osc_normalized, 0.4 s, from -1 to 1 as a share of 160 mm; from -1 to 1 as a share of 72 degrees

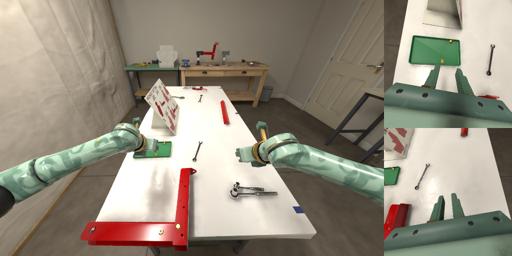R 546 -201 147, 66 14 -74, 21 -98 1, 18. L 611 187 118, 62 -9 -78, -12 -99 2, 38. Base. Head 0 35. Camera 178 0 533, 82 0 -57, 0 -100 0

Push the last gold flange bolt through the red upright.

[0.000, 0.000, 0.000, 0.000, 0.000, 0.000, 0.68, 0.555, -0.080, -0.248, 0.005, 0.056, 0.085, 0.31, 0.000, 0.000, 0.000, 0.000, 0.000]
